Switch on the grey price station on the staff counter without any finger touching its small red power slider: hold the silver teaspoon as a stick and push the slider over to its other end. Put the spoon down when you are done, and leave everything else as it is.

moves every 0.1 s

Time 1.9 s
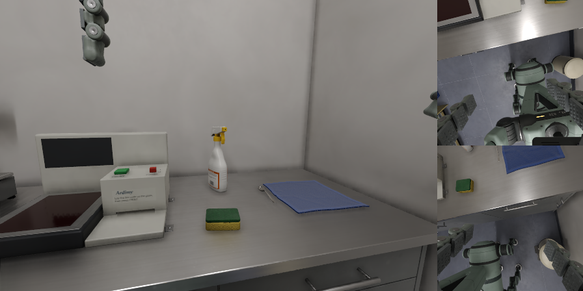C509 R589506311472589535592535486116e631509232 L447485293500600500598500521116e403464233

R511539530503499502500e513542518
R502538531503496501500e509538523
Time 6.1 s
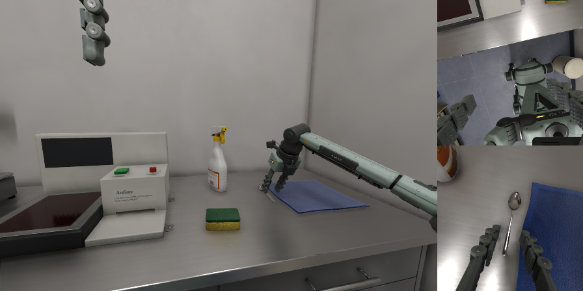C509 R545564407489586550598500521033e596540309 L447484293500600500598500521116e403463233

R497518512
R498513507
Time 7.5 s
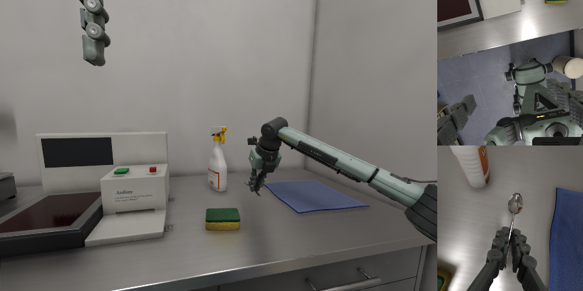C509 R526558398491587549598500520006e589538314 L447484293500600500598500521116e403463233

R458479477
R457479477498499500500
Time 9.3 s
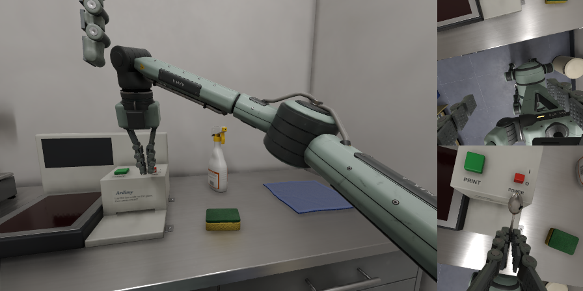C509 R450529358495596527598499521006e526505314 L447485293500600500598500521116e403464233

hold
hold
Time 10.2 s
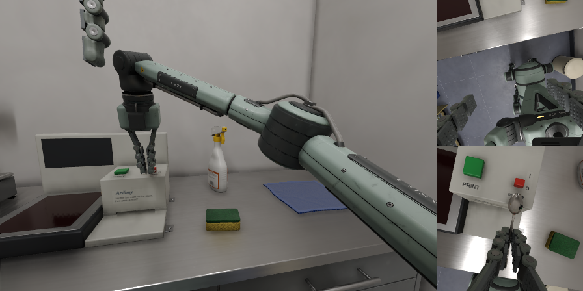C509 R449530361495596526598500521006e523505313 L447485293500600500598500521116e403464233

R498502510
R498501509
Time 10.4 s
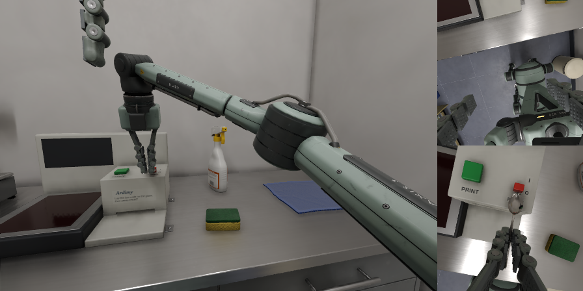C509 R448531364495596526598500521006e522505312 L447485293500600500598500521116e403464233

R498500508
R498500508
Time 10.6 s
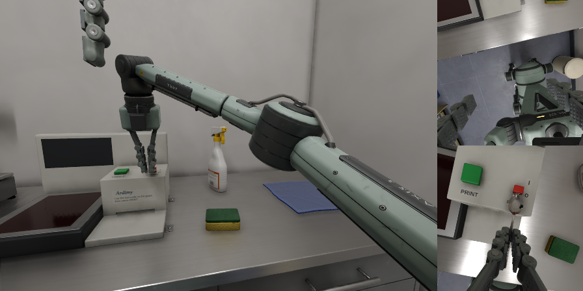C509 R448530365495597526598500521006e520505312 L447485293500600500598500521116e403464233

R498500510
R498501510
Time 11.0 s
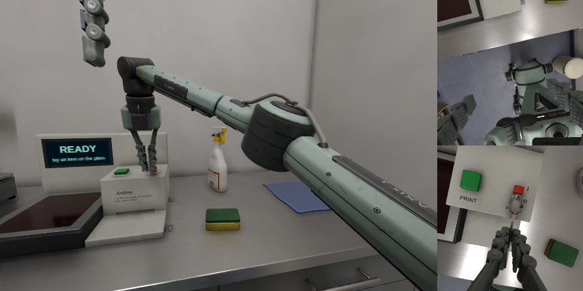C509 R447531368495596526598500521006e516505311 L447485293500600500598500521116e403464233

R499500508
hold
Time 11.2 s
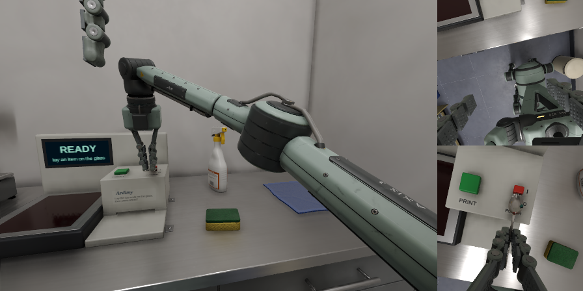C509 R447531369495596526598500521006e515505310 L447485293500600500598500521116e403464233

hold
hold
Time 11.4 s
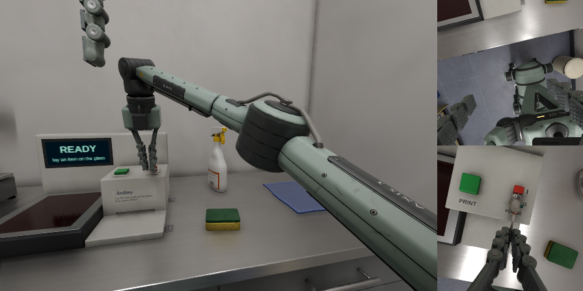C509 R447530369495596526598500521006e515505310 L447485293500600500598500521116e403464233

R503497502502500501500
R507494503504500501500
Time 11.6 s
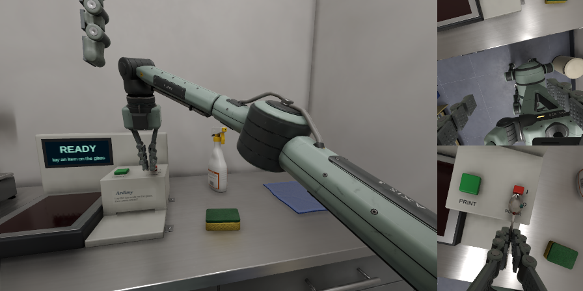C509 R447530369495596526598500521006e516505310 L447485293500600500598500521116e403464233

R516493514507501501500
R524496526510501502500
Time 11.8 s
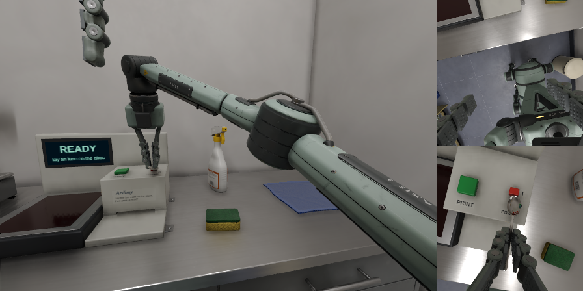C509 R450528371494595531598499521006e520504312 L447485293500600500598500521116e403464233

R532508530512501502500
R536523525512501502500
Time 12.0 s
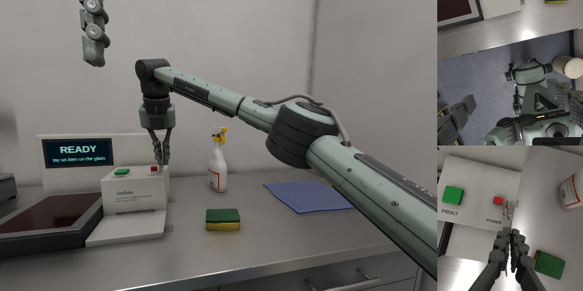C509 R457529378492591540598499520002e530506315 L447485293500600500598500521116e403464233

R533532508509500502500
R527538495505500501500
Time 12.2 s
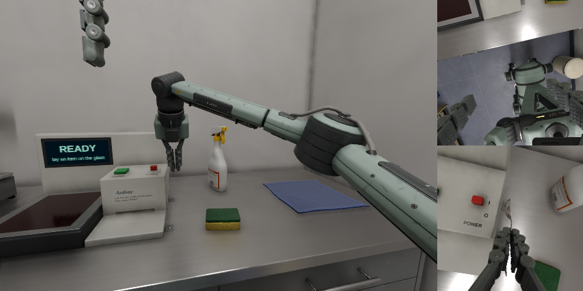C509 R464536380491588547598499520002e543510319 L447485293500600500598500521116e403464232

R520544491502500500500
R514548493501499500500
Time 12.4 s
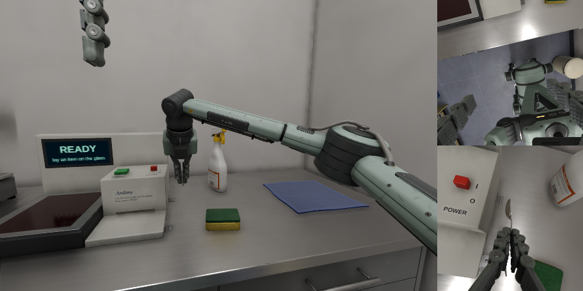C509 R469546378491587549598499520002e552516321 L447485293500600500598500521116e403464233

R508547498
R504542504500500500500
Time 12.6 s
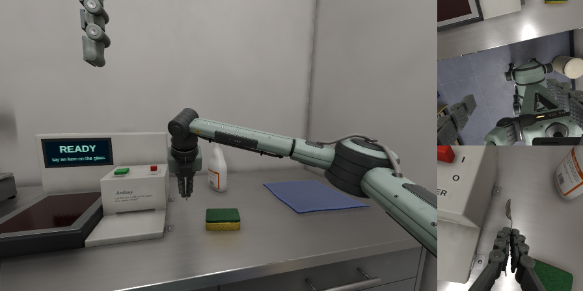C509 R471557378490586550598499521002e556521321 L447485293500600500598500521116e403464233

R501533506500500500500
R500523506
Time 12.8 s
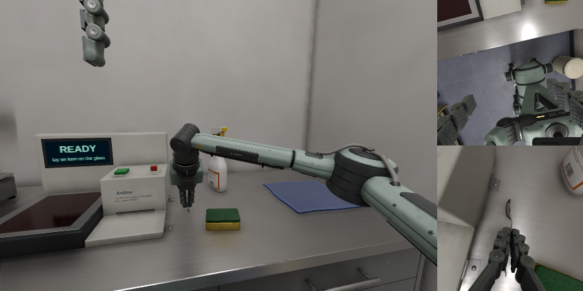C509 R471565379490586550598499521002e557525322 L447485293500600500598500521116e403464233

R499513504
R499510503500500500517
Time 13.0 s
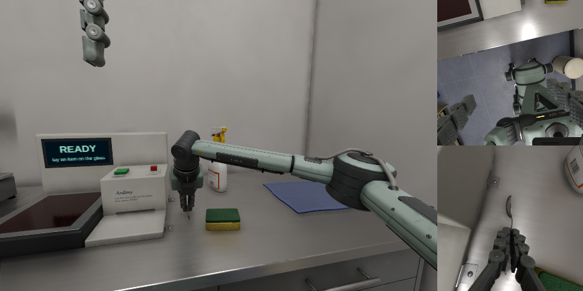C509 R471567380490586550598499521002e557526322 L447485293500600500598500521116e403464233

hold
R500503500500500500500
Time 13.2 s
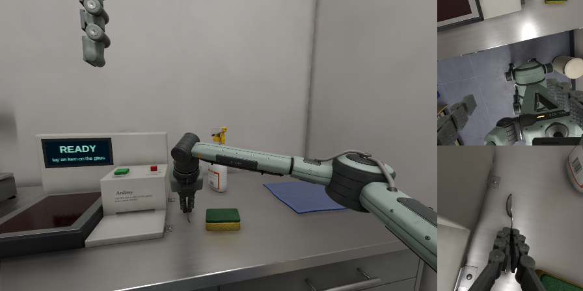C509 R471569381490586550598499521002e557527323 L447485293500600500598500521116e403464233

hold
hold
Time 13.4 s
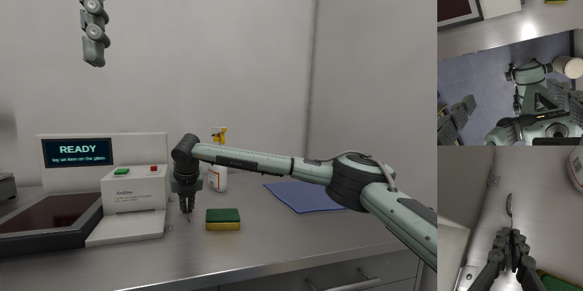C509 R471569381490586550598499521008e557527323 L447485293500600500598500521116e403464233

hold
hold
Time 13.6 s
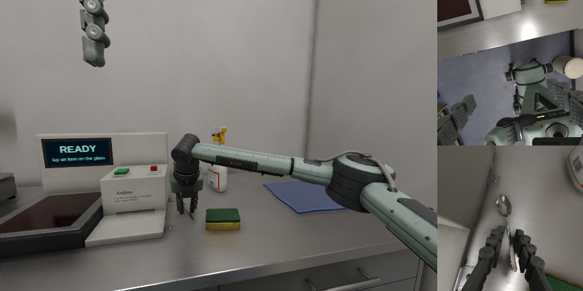C509 R471569381490586550598499521022e557527323 L447485293500600500598500521116e403464233

hold
hold
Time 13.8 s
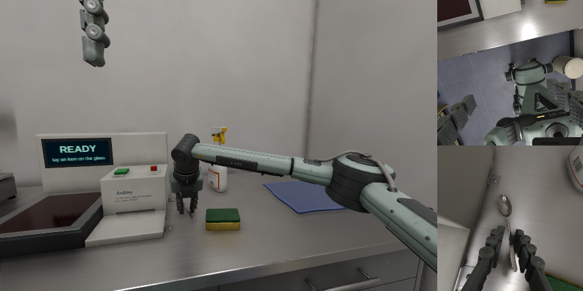C509 R471569381490586550598499521022e557527323 L447485293500600500598500521116e403464233

R501496498
R502489495500500500504
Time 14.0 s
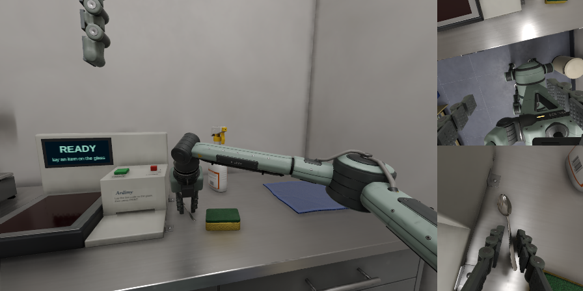C509 R471569380490586550598499521023e557527322 L447485293500600500598500521116e403464233

R504476491
R506466488500500500516
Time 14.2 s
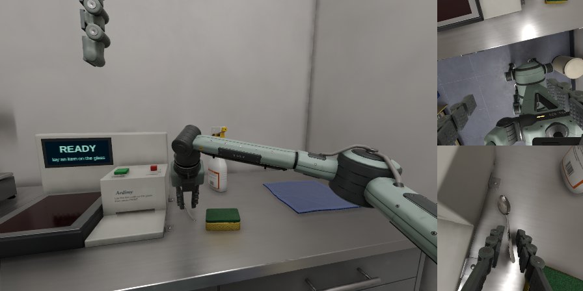C509 R472562378490586550598499521023e558524322 L447485293500600500598500521116e403464233

R508459485
R509455484500500500540
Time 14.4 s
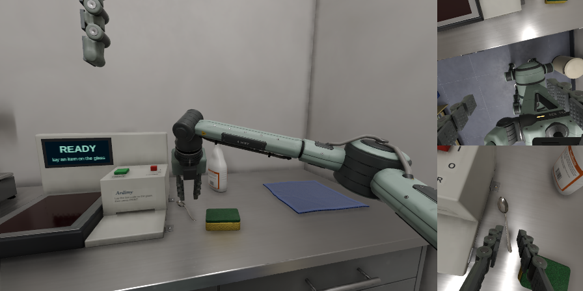C509 R474555375490586550598499521027e560520321 L447485293500600500598500521116e403464233

R510453484500500500540
R509454484500500500540
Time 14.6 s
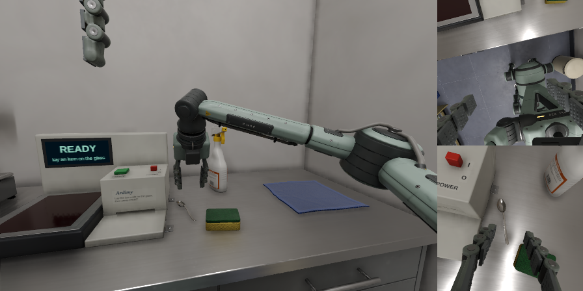C509 R476542370489586551598500521059e562515319 L447485293500600500598500521116e403464233

R508458485499500500540
R507463487499500500540
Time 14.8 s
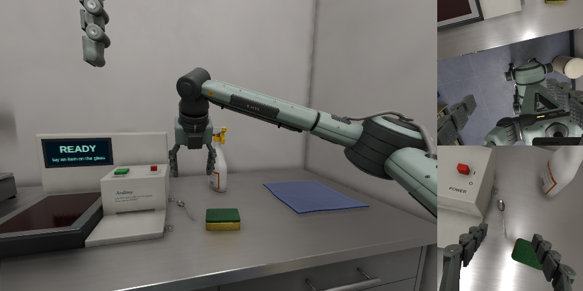C509 R478533367489586550598500521087e562510318 L447485293500600500598500521116e403464233

R505474491500500500536
R503485495
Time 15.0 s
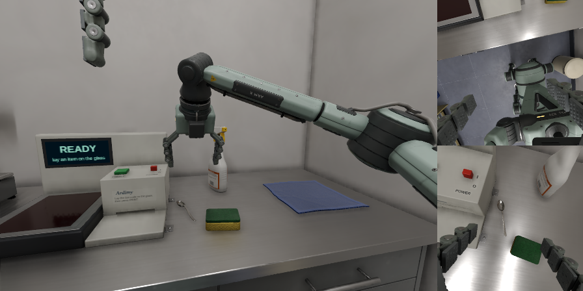C509 R479528365489586550598500521113e563507317 L447485293500600500598500521116e403464233

R501494498
R500498500
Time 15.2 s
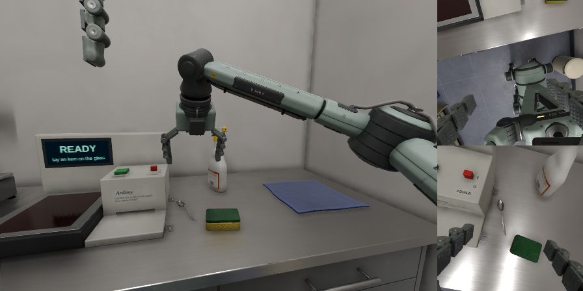C509 R479527365489586550598500521115e563507316 L447485293500600500598500521116e403464233

hold
hold
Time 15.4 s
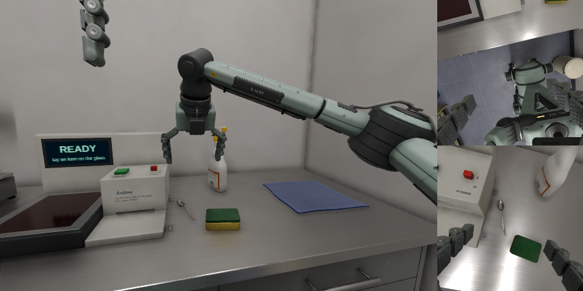C509 R479527365489586550598500521115e563507316 L447485293500600500598500521116e403464233

hold
hold
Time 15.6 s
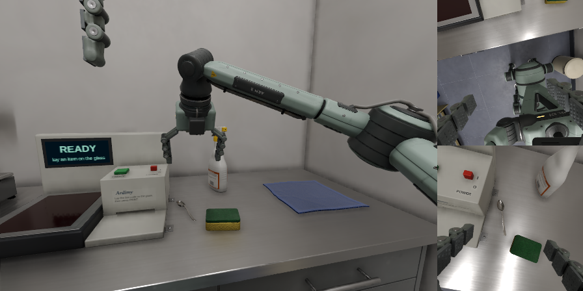C509 R479527365489586550598500521115e563507316 L447485293500600500598500521116e403464233

hold
hold
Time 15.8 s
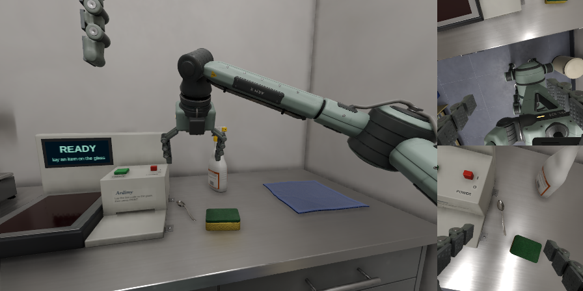C509 R479527365489586550598500521115e563507316 L447485293500600500598500521116e403464233

done
